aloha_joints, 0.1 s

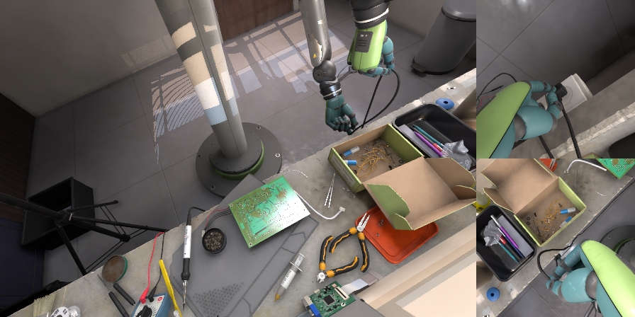R joints 68 -12 -113 59 59 -57 -172, 528 194 757, 34 65 -68, 7 -74 -67, 0, tips 16 43 124, 17 52 126, 7 45 63, -10 43 56, -22 42 51. L joints 19 15 -64 34 -107 -10 -26, 523 182 523, 94 -32 -11, 11 -4 99, 0, tips 33 -78 94, 29 -113 121, 5 -40 64, -10 -38 59, -22 -38 54. Camera 651 -344 1150, -48 25 -84, 69 71 -18
[0.340, 0.263, -1.112, 0.595, -1.863, -0.178, -0.448, 0.00, 0.033, -0.078, 0.094, 0.029, -0.113, 0.121, 0.005, -0.040, 0.064, -0.010, -0.038, 0.059, -0.022, -0.038, 0.054, 1.182, -0.204, -1.978, 1.033, 1.029, -0.995, -3.008, 0.00, 0.016, 0.043, 0.124, 0.017, 0.052, 0.126, 0.007, 0.045, 0.063, -0.010, 0.043, 0.056, -0.022, 0.042, 0.051]

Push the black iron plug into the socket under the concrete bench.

[0.377, 0.249, -1.177, 0.563, -1.892, -0.223, -0.363, 0.00, 0.033, -0.078, 0.094, 0.029, -0.108, 0.123, 0.005, -0.040, 0.064, -0.010, -0.038, 0.059, -0.022, -0.037, 0.055, 1.182, -0.204, -1.977, 1.030, 1.031, -0.994, -3.012, 0.00, 0.019, 0.073, 0.109, 0.023, 0.020, 0.108, 0.007, 0.045, 0.063, -0.011, 0.042, 0.056, -0.022, 0.042, 0.051]
